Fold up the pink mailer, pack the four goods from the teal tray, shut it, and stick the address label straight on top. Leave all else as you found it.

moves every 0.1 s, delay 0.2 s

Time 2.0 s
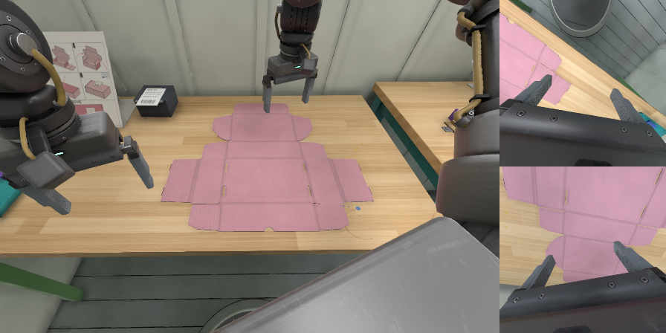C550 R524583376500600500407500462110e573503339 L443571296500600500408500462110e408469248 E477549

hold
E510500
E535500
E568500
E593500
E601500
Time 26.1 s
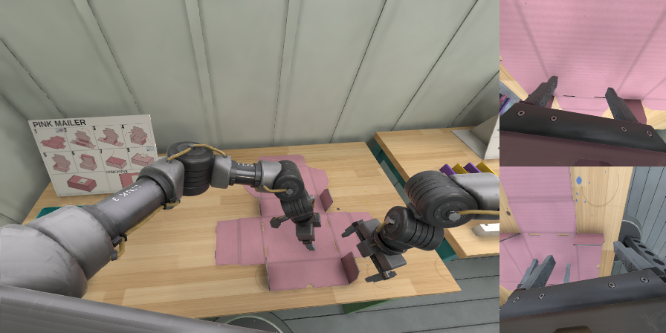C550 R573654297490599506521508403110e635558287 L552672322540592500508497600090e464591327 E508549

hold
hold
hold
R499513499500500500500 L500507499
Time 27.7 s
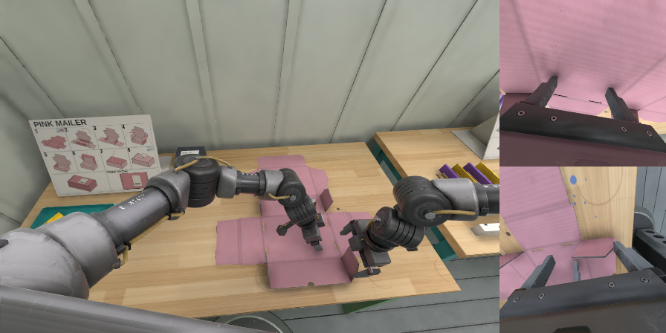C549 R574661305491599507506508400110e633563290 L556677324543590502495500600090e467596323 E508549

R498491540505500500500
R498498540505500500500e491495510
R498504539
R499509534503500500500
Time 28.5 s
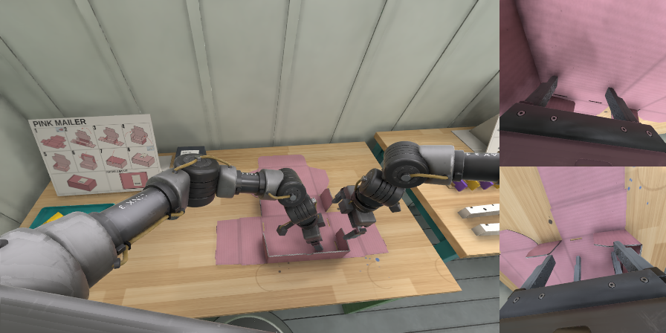C550 R572658329491599511506512401110e626559297 L556677323543590502495500600090e467596323 E508549

R502486495501500500500
R501482505497500500500
R499484523494501500500
R497493541494501500500e474490522
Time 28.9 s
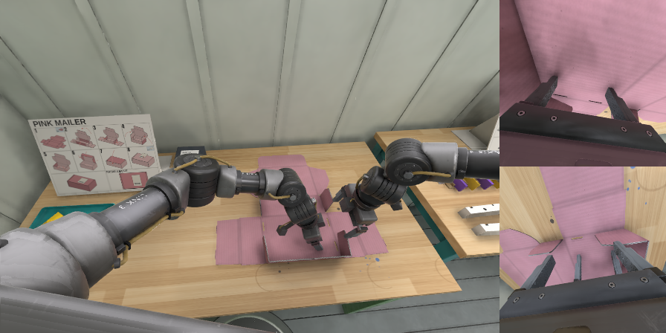C550 R572655328491599511506511401110e627558296 L556677323543590502495500600090e467596323 E508549

R497505550494500500500
R498518547495500499500
R498529535496500499500
R499535519
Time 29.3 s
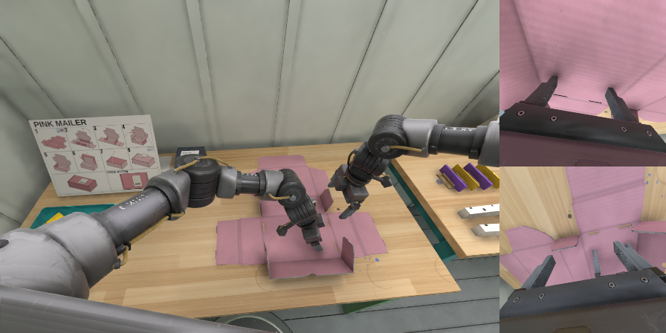C550 R572654344491600502505502400110e618555304 L556677323543590502495500600090e467596323 E508549

R501534505
R502521493499500500500
R502504486497500500500
R501489483494500500500
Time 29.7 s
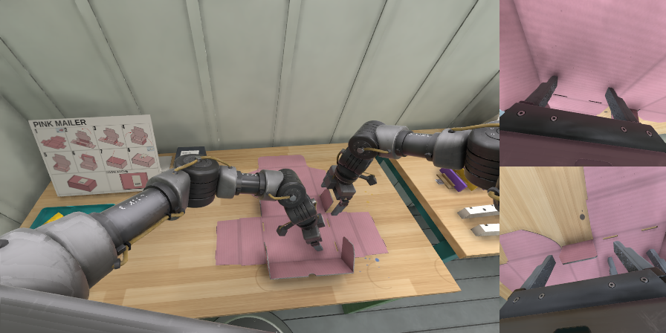C550 R571667351492600499505499400110e607564309 L556677323543590502495500600090e467596323 E508549

R502480481491500500500
R503478475490500499500
R503479470489500499500e505484499
R503483466489500499500e506487498
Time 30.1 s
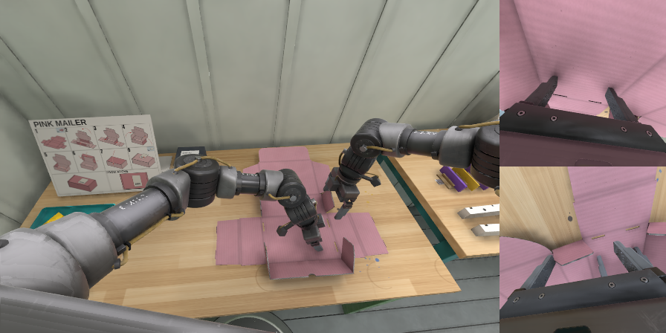C550 R572662344491599490505491401110e609562309 L556677323543590502495500600090e468596323 E508549

R504488464488500499500e506492496
R504494463489500500500e508496497
R504500464490500500500e508501496
R503506466
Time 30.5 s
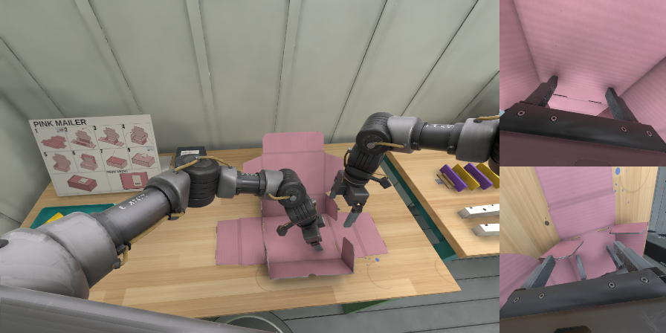C550 R572654332493597477505478403110e612556308 L556677323543590502495500600090e467596323 E508549

R503510469
R503512474
R503511482
R502510488502499498500
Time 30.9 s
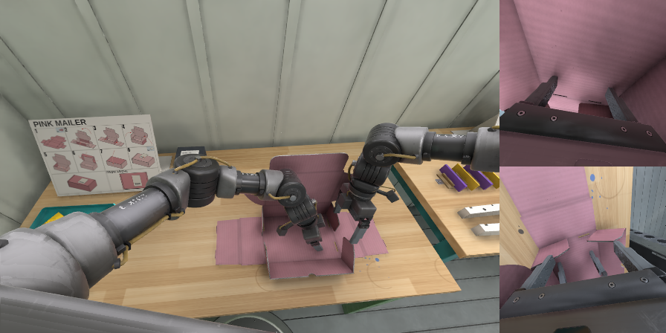C550 R573656319493596472505473404110e616557305 L556677323543590502495500600090e467596323 E508549

R501511492505499497487
R501509498503499497500
R501507504499499499474
R501508510
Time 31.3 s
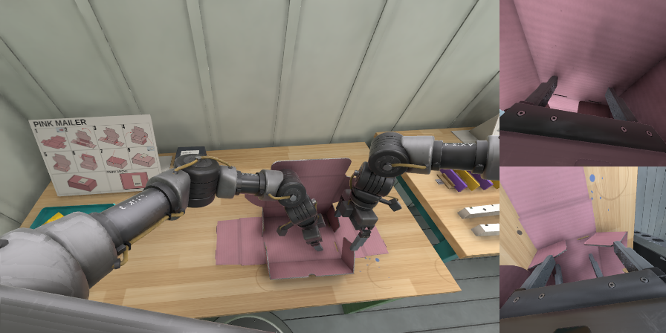C549 R573657317496598481505481402099e620558303 L556677324543590502495500600090e468596323 E508549

R501509510501500500483
R500509512504500500500
R500509510506500500483
R500511510509500501500
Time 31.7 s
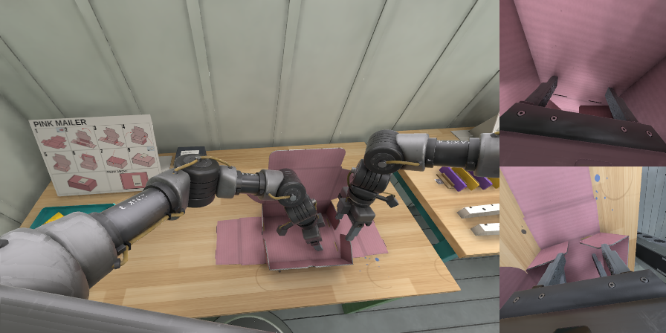C550 R573658320496598481505481402067e618559304 L556677323543590502495500600090e468596323 E508549

R501511508510500501485
R501512507510500501500
R501511505509500501500
R501511503
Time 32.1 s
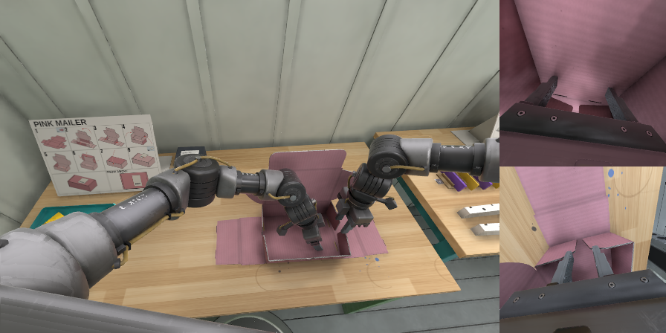C549 R573660324496600493506493400036e620560302 L556677324543590502495500600090e467596323 E508549

hold
R500511501
hold
hold
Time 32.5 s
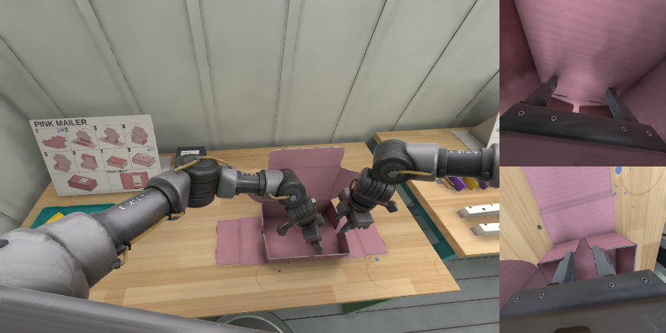C549 R573660325495600500506500400036e623561300 L556677324543590502495500600090e468596324 E508549

R501511501500500500493 L496493499502506503500
R501512501500500500483 L492477498505513506500
R501513500 L490460500508519507500
L485454498509522509460e505454517
R500508500 L474456496510525510460
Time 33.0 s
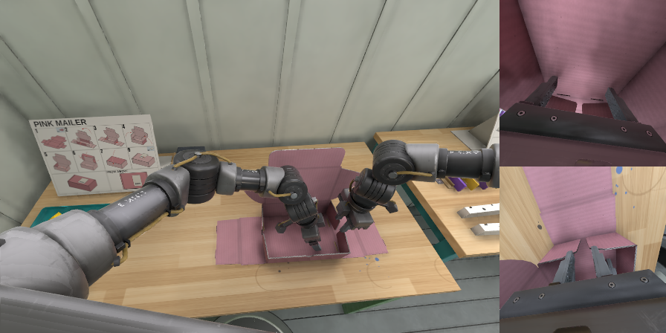C550 R573661324495600500506501400018e622561300 L554671322539592502507495600090e468589327 E508549

L464466495510527511460
L454480496510526511500
L448491496509525510500
L446497495508524509500
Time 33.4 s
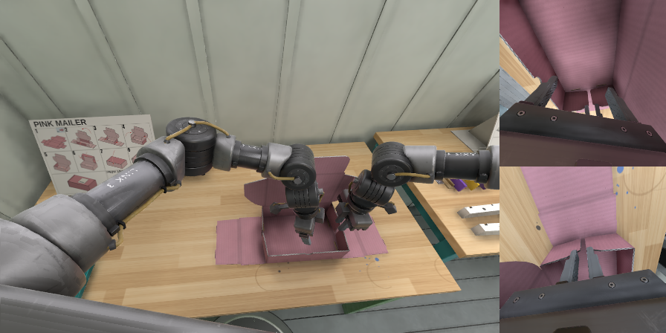C549 R572662325495600501506501400017e622562300 L545656321529596503538485591090e467576332 E508549

L447499495508523509460e479478510
L447500495509523509460e484473508
R501508500499500501500 L446500495509523510460e485475507
L445503495509523510460
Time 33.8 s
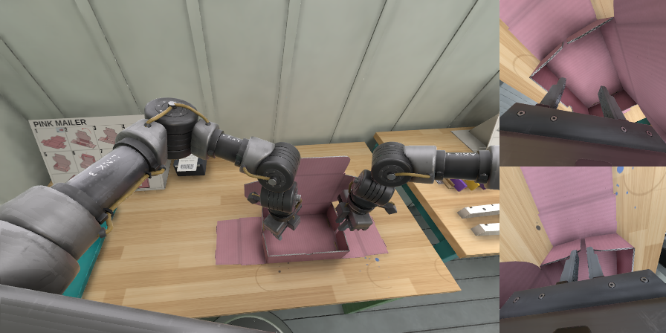C550 R573662324495600500506501400017e622562300 L523653318519598508568481571054e458568337 E508549

L446508496508523509500e478501504
L448514497503521508500e465512505
L450520497497517507500e455516504
L453525498494514506500
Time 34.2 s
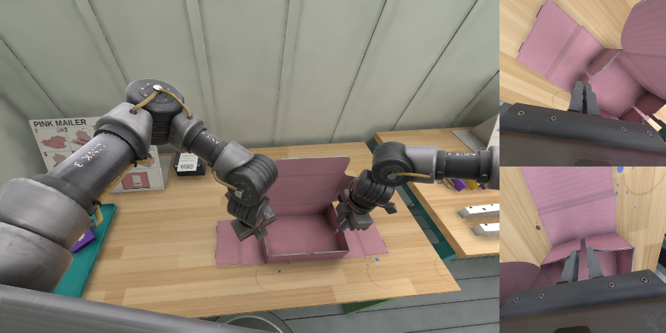C549 R573662324495600500506500400017e622562300 L501654316511598517589483542000e450562339 E508549

L454528498493514505500
L456530498493514505500
L457529498493513505500
L465525499494511504500
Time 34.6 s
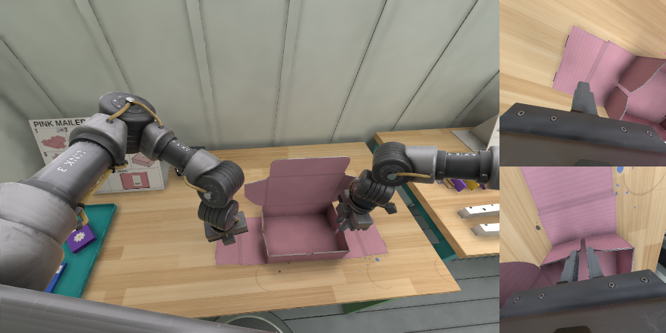C550 R573662324495600500506500400017e623562300 L479665315505600508598494519000e427572339 E508549

L474518500496508503500
L487510500
L496504500
hold
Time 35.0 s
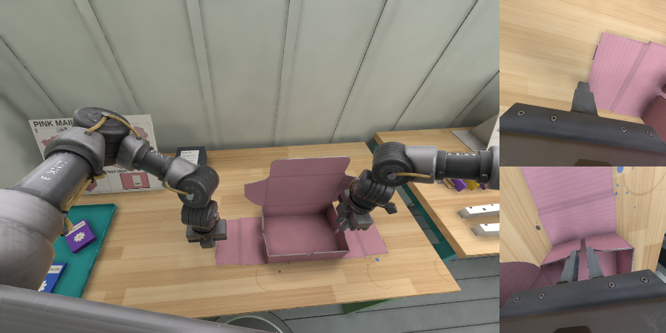C550 R573662324495600500506500400017e623562300 L466674314501600500600499506000e418576337 E508549

hold
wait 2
L502501503
hold
hold
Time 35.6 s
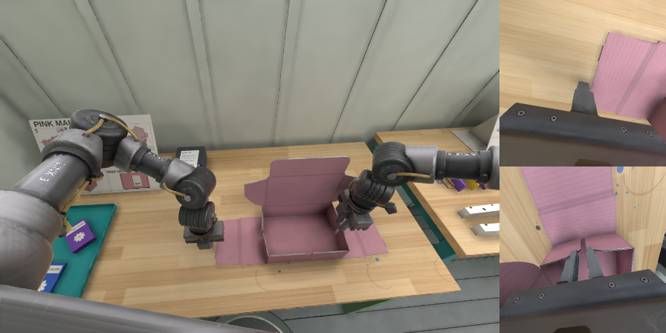C550 R573662324495600500506500400017e623562300 L465675314500600500600500506000e416576336 E508549

hold
L500506502499501500500
L499511503
L499511503500501500500
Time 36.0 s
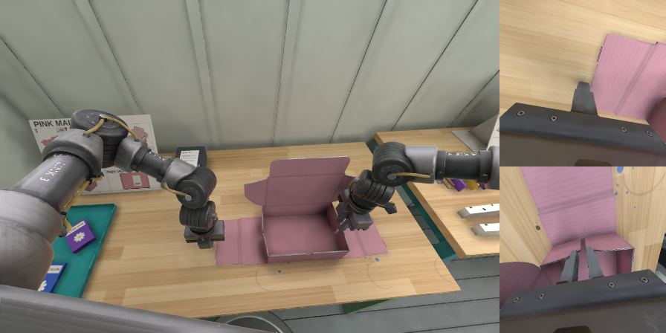C549 R573662324495600500506500400017e623562300 L465675315500600500600500505000e416577336 E508549

L501508501e504502500
L505505501e507501501
L508503502
L509502501
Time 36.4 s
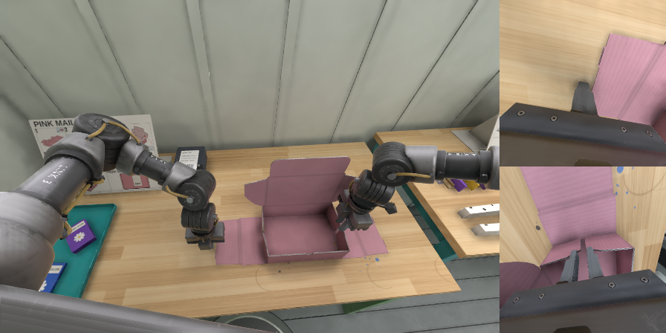C550 R573662324495600500506500400017e623562300 L466679315500600500600500504000e417578336 E508549

L509501502
L507496501500500499500
L506491502500500497500
L508484502500500495500
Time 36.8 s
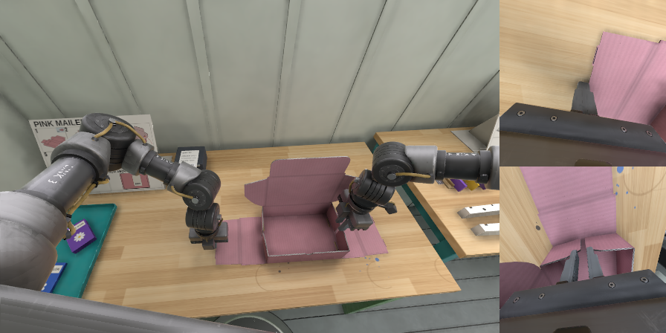C549 R573662324495600500506500400017e623562300 L468678315500600500600500504000e420578336 E508549

L510481502500500492500
L513481502500500488500
L514482502501500484500
L518482502501500482500
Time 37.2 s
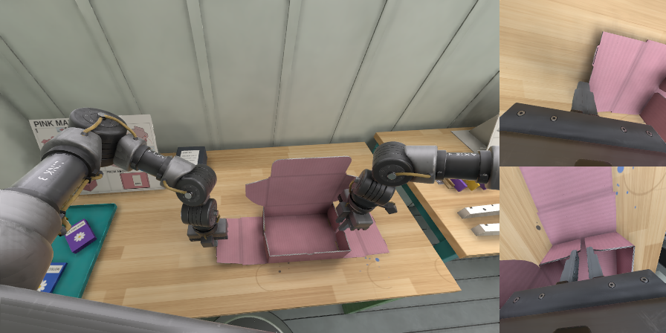C550 R573662325495600500506500400017e623562300 L469673315507600500600493504000e416575336 E508549

L520484503501500482500
L522490503501499486500
L523496503502499491500
L525501503503499496500
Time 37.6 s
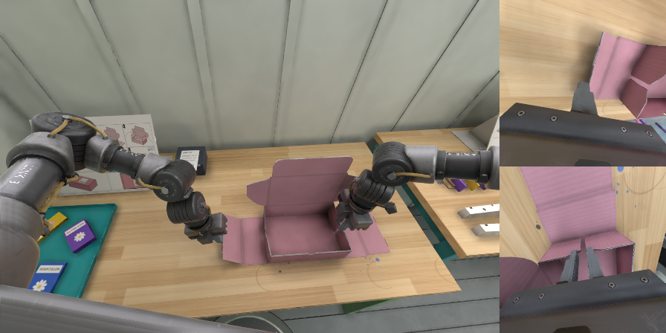C549 R573662325495600500506500400017e623562300 L475666315529596501596471504000e403575333 E508549

R502508500 L524504503504500499500
L516503502503500499500
hold
L503501500
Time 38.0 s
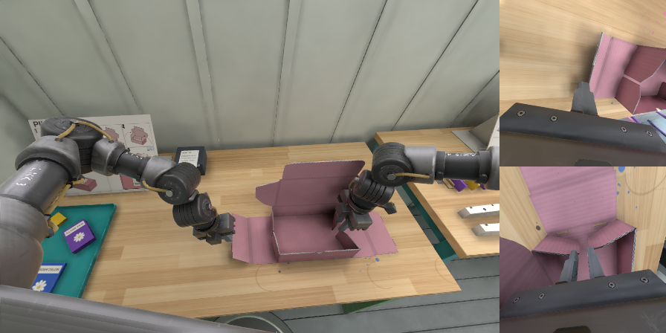C550 R573662324495600500506500400019e622562299 L483666316533594506594467503000e404577332 E508549

hold
hold
hold
L496503502499500503500e504494503
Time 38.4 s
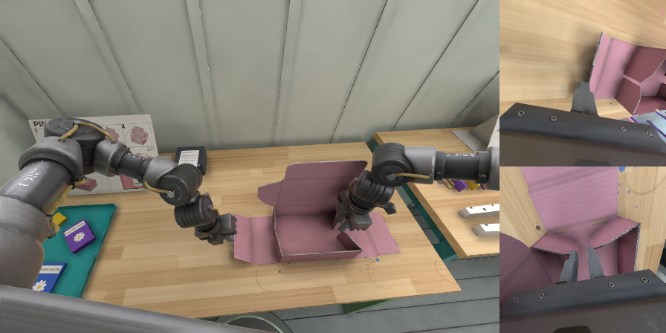C550 R573663324495600500506501400019e623562299 L483666316534594506594466503000e405578332 E508549

R503505499 L490506504498501506500
R506504499 L486511504497501509500
R509504499 L484518502497500511500
R511504499 L486521500497500513500
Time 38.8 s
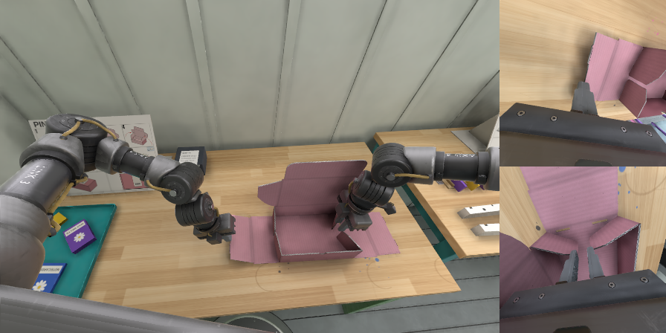C550 R573663324494600500506500400018e623562299 L480668317527596504596473503000e408576334 E508549

R513505499 L489521499497500514500
R514506499 L495516500498500513500
R515506498 L498512501499500511500
R514507498 L500508501500500509500
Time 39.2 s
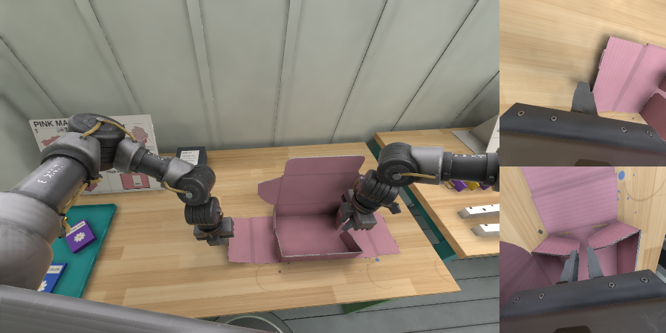C550 R577662325494600500506501400017e626562297 L475676317509600500600491503000e418578336 E508549

R512508498e502501498 L500507501500500506500
L501505501500500503500
R506508498 L501504501
hold
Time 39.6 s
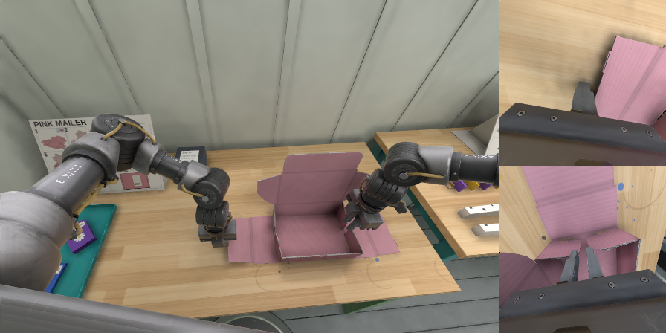C550 R580662325494600500506501400017e627560296 L475679317500600500600500504000e425579337 E508549

hold
hold
R504510497499500499495 L503501498
L506499497500499500500
R504510497 L509499497
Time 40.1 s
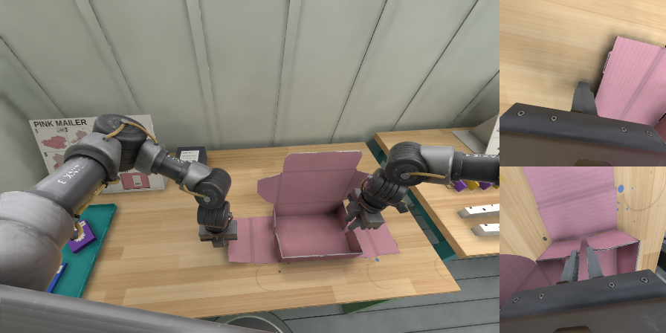C550 R580662325494600501506501400017e628560296 L475679317500600500600500504000e426579337 E508549

R504509498 L509498499
L509492500500500496500
L508486502500500492500
L509483502500500488500
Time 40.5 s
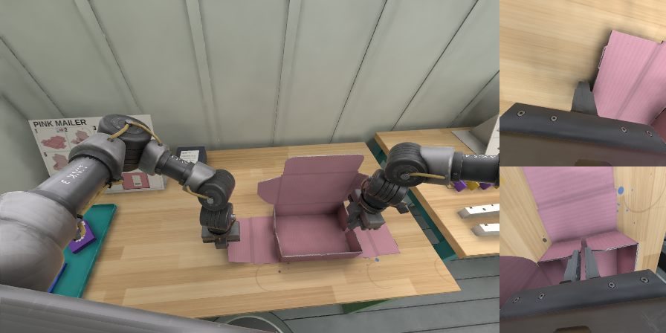C550 R581662325495600501506501400010e627560296 L477679315500600500600500504000e429580337 E508549

L513482502500500485500
L517481502501500483500
L519482502501500483500e468499493
L521486502502500487500
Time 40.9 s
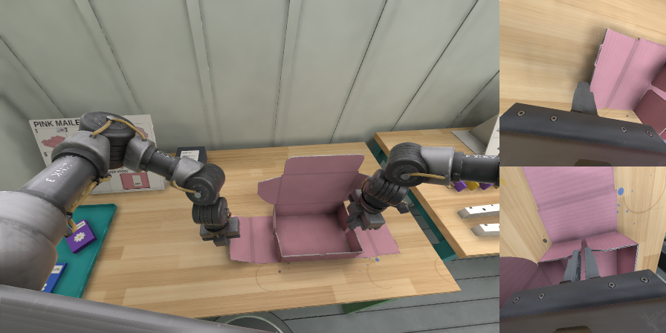C550 R581662325495600501506501400010e628560295 L481672316515599500599485504000e419577336 E508549

L522491502502500492500
L524497502503500496500
L523502502503499499500
L515503502
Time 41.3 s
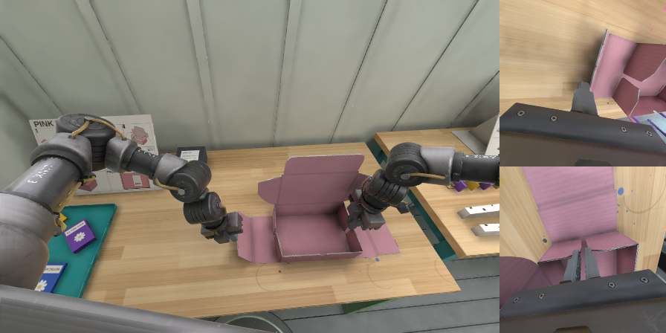C550 R582662325495600501506501400010e628560296 L489666316533594503594467504000e412577335 E508549

L507501501501500500500
hold
L503501501
hold
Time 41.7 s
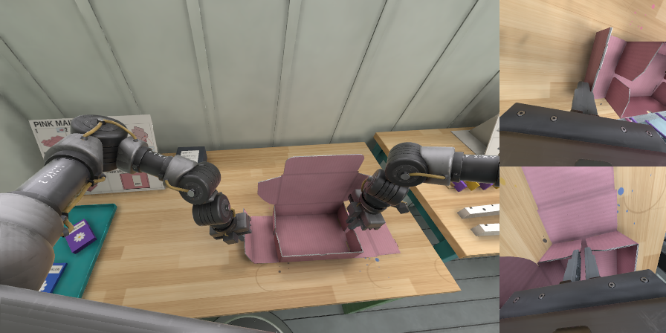C550 R581662325495600501506501400010e628560296 L494666316534594506594466504000e417579335 E508549

L504497501501500500522
L506490501503499500500
L509484501505499500540
L513482502507499500540
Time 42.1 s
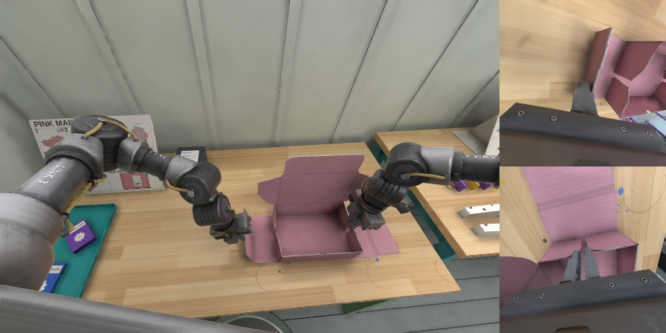C550 R581662325495600500506501400010e628560296 L494665316534594506594466503000e417578336 E508549

L516484502507499501540
L520486503507499501535
L523490503506499501540
L526494503504500501528e537490503
